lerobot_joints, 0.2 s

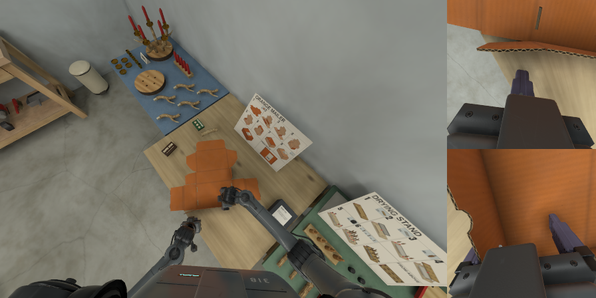R joints 1 10 -47 79 -34 -61 -20, 258 8 17, -3 18 -98, 99 17 0, 92. L joints -40 19 -33 104 20 -48 28, 133 156 28, 21 -3 -98, 15 -99 6, 0. Torso joints 639. Base. Camera 216 3 966, 36 2 -93, 6 -100 0
{"right_j1.pos": 1.1, "right_j2.pos": 10.0, "right_j3.pos": -47.3, "right_j4.pos": 78.6, "right_j5.pos": -34.1, "right_j6.pos": -61.1, "right_j7.pos": -20.1, "right_grip.pos": 98, "left_j1.pos": -40.0, "left_j2.pos": 18.8, "left_j3.pos": -32.6, "left_j4.pos": 103.8, "left_j5.pos": 20.5, "left_j6.pos": -47.8, "left_j7.pos": 27.9, "left_grip.pos": 0, "t1.pos": 638.7, "forward.pos": 0.0, "left.pos": 0.0, "turn_left.pos": 0.0}

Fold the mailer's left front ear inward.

{"right_j1.pos": 1.7, "right_j2.pos": 8.4, "right_j3.pos": -45.8, "right_j4.pos": 75.5, "right_j5.pos": -35.9, "right_j6.pos": -60.7, "right_j7.pos": -20.4, "right_grip.pos": 99, "left_j1.pos": -40.7, "left_j2.pos": 19.7, "left_j3.pos": -28.8, "left_j4.pos": 104.8, "left_j5.pos": 14.2, "left_j6.pos": -48.1, "left_j7.pos": 31.2, "left_grip.pos": 0, "t1.pos": 637.9, "forward.pos": -0.1, "left.pos": -0.1, "turn_left.pos": 0.0}
